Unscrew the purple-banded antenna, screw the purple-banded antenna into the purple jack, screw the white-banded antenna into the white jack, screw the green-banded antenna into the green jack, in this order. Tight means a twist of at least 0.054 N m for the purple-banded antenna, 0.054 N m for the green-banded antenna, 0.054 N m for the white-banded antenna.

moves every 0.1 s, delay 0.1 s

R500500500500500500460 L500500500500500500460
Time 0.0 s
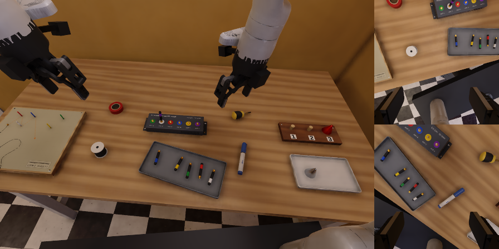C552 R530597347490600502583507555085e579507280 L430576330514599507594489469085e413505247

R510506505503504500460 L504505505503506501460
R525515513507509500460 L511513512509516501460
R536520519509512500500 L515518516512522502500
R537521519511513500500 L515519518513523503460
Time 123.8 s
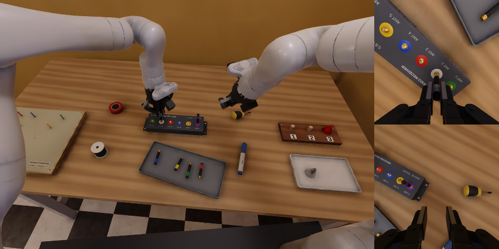C552 R533621366481589542591500541027e578506274 L470644376500600500420501440009e419538322

L499502500500528501500e481516515
L499502500500530500500e477522518
L499502500499533500500e476527520
L499501500499533500500e478529520
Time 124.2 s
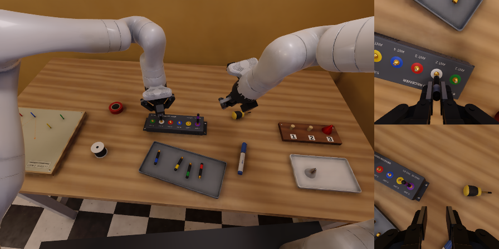C552 R533621366481589542591500541027e578506274 L470644376500600501401500489009e409547329

L500500500499521500500
L500498500
L500497500
L500497500500500500500
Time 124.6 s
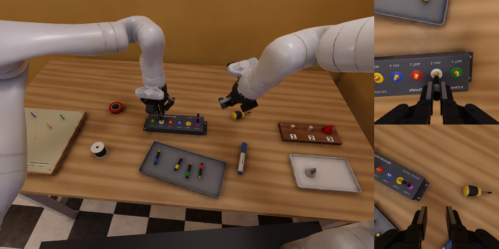C552 R533621366481589542591500541027e578506274 L470644376500600500401500515009e406551332

hold
hold
L500497500500500500510
L500497500500500500509
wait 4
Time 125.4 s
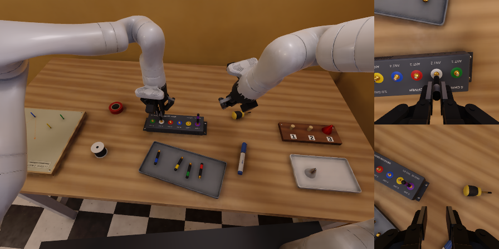C552 R533621366481589542591500541027e578506274 L470643376500600500401500515018e406551332

L499503499499493500500e506493496
L500502499500478500500e515481487
L501499500500468500500e522474481
L500500500500464500500e526475480
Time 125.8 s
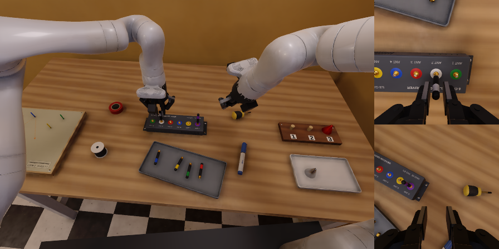C552 R533621366481589542591500541027e578506274 L470644376500600500400500492018e412544327

L499500501500462500500e528477479
L500500500500462500500e530480479
L500499500500466500500e528484481
L499499500500469500500e525488484
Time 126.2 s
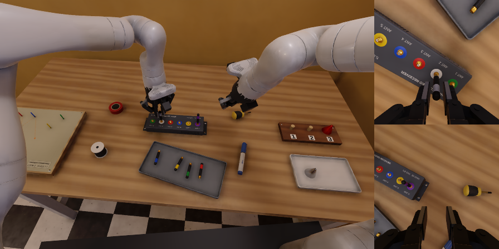C552 R533621366481589542591500541027e578506274 L470644376500600500417500444018e422537320

L500500501501471500500e524491486
L500500500501472500500e519494489
L500500500500472500500e512497493
L499500500500472500500
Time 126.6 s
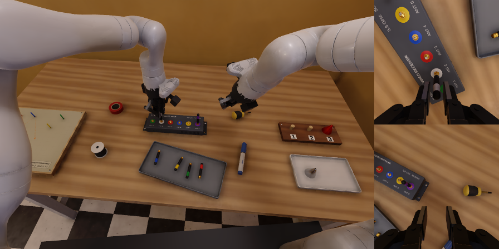C552 R533621366481589542591500541027e578506274 L470644376500600500451500413018e432533314

L500501500500472500500
L500500500500472500500
L500500500500472500500
L500500500500472500500
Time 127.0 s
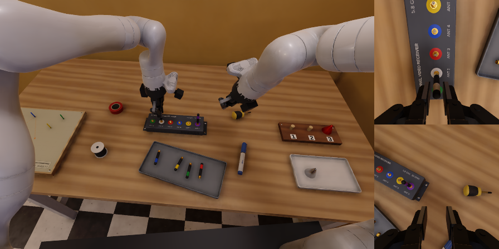C552 R533621366481589542591500541027e578506274 L470644376500600500494500400018e436532313

L500500499500471500500
L500500500500471500500
L500500500500472500500
L500501500500472500500
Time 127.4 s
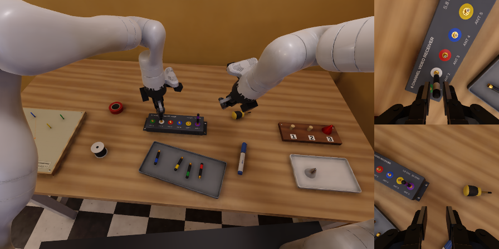C552 R533621366481589542591500541027e578506274 L470644376500600500538500408018e439532311

L500501500500472500500
L501500500500472500500
L500500500500472501500
L500500500500472501500
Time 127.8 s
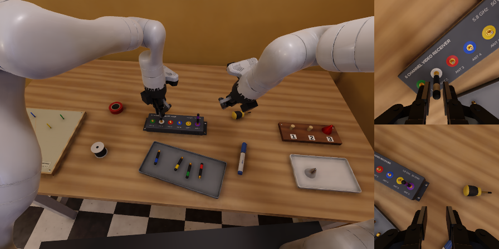C552 R533621366481589542591500541027e578506274 L470644376501600500574499433018e443532310

L500500500500471500500
L499500500500471500500
L500500500500472500500
L500501500500472500500
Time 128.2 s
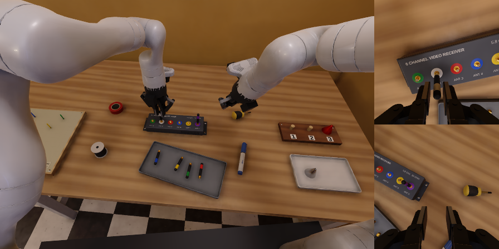C552 R533621366481589542591500541027e578506274 L470644376500600500596500472018e447532308

L500501500500472500500
L500501500500471500500
L501500500500471501500e513502495
L499500500500472501500e513503495
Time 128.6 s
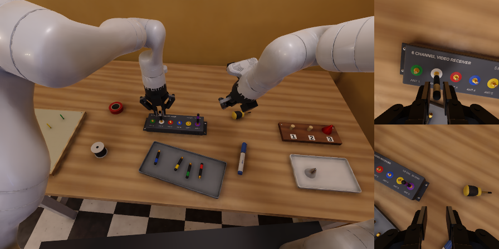C552 R533621366481589542591500541027e578506274 L470644376501600500599499517018e450532307

L501500500500472500500
L500501500500471500500
L500501500500472500500
L500500500500472500500
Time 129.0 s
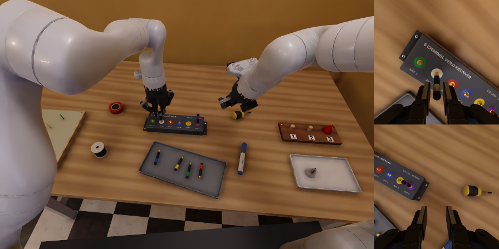C552 R533621366481589542591500541027e578506274 L470644376500600500581500558018e455534305

L499500501500471500500
L500501500500472500500
L500500500500472500500
L500500500500472501500
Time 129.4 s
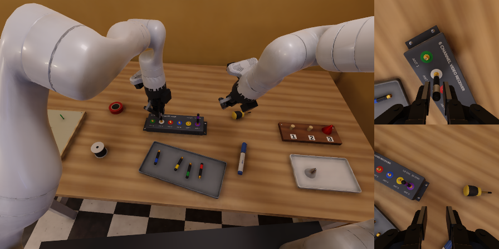C552 R533621366481589542591500541027e578506274 L470644376500600500548500588018e459535304

L501500500500473500500
L501500500500473500500
L499501500500472500500e513507498
L500501500500472500500e520511496
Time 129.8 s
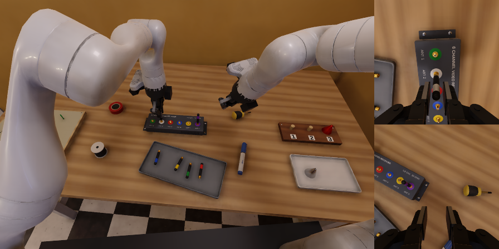C552 R533621366481589542591500541027e578506274 L470644376500600500506500600018e463536303

L499500500500472500500e524514496
L500500500500472500500e526518496
L500501499499470500500e529522496
L500501500499467500500e530527498
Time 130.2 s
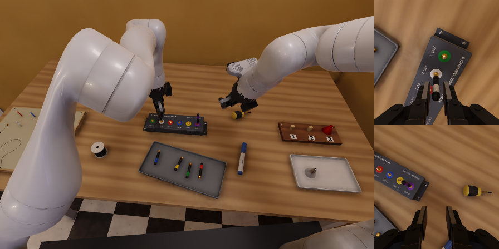C552 R533621366481589542591500541027e578506274 L470644376500600500457500590018e476545300

L500501501500469500500e528527499
L501501500500481500500e517518499
hold
hold
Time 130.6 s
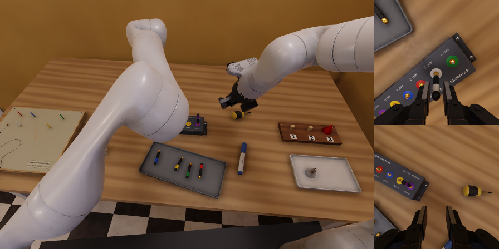C552 R533621366481589542591500541027e578506274 L470644376500600500428500569018e484552300

L499500501500500500488
hold
L500500500
hold
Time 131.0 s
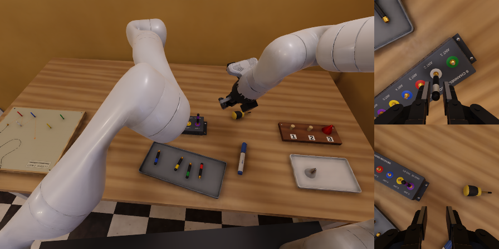C552 R533621366481589542591500541027e578506274 L470645376500600500427500568018e484552300

hold
hold
L499500501500503500500
L499500500500515500500e487487501
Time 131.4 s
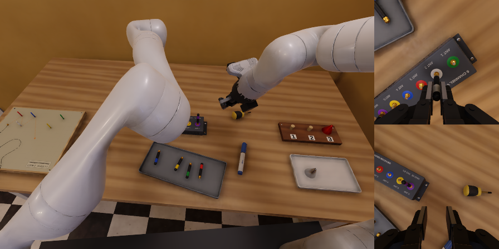C552 R533621366481589542591500541027e578506274 L470645376500600500427500569009e484552300

L499500500500528500500e475475502
L499500500500534500500e469473504
L499500500500536500500e467475505
L499500500500537499500e465477507
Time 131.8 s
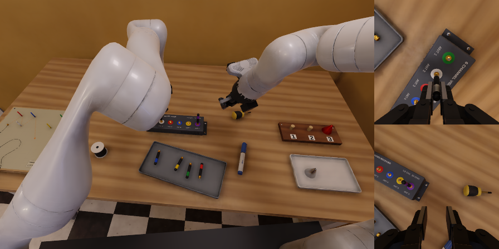C552 R533621366481589542591500541027e578506274 L470645376499600500457500590009e475544301

L499500500500537499500e463480509
L499500500500537499500e462483510
L499500500500537500500e463487511
L499500500500538499500e463490513
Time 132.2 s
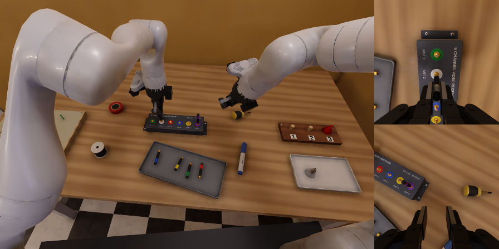C552 R533621366481589542591500541027e578506274 L470645376499600500514500599009e460535304

L499500500499538499500e463493514
L499500500499537499500e463496515
L499500500500535499500e466498513
L499500500500532499500e476500510
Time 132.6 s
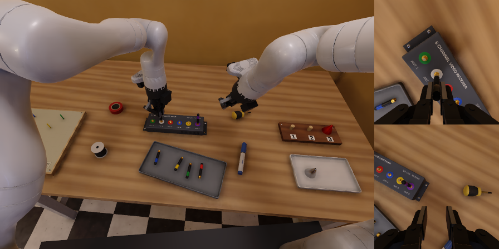C552 R533621366481589542591500541027e578506274 L470645376499600500572500569009e441532311

L500500501500529499500e485501507
L500500501500528500500
L500500500500528500500
L499500501500528499500
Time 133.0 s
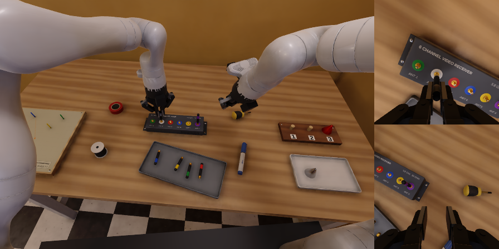C552 R533621366481589542591500541027e578506274 L470645376499600500596501529009e436532313

L499500501500528500500
L500500501500528500500
L500500501500528500500
L499500500500528500500
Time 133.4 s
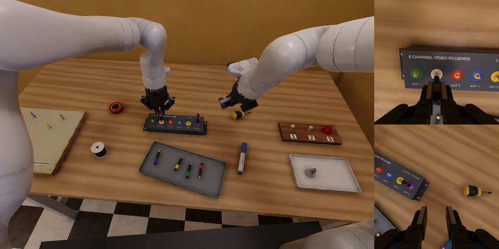C552 R533621366481589542591500541027e578506274 L470645376500600500600500491009e433533314

L499500500500529500500
L499500501499528500500
L500500501499528500500
L500500500500528500500
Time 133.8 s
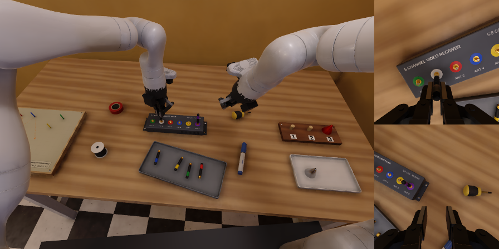C552 R533621366481589542591500541027e578506274 L470645376500600500586500448009e429534316

L499500500500528500500
L499500501500529500500
L499500501500528500500
L500500501500528500500
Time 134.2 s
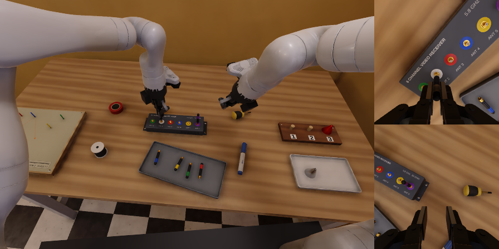C552 R533621366481589542591500541027e578506274 L470645376500600500554500416009e426535318

L500500500500529500500
L499500500500528500500
L499500501500528500500
L500500501500528500500
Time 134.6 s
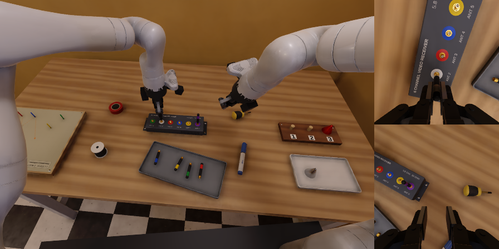C552 R533621366481589542591500541027e578506274 L470645376500600500507500400009e421537321

L500500501500528500500e491506507
L500500500500528500500e486510510
L499500500500528500500e482514513
L499500500500528500500e480517515
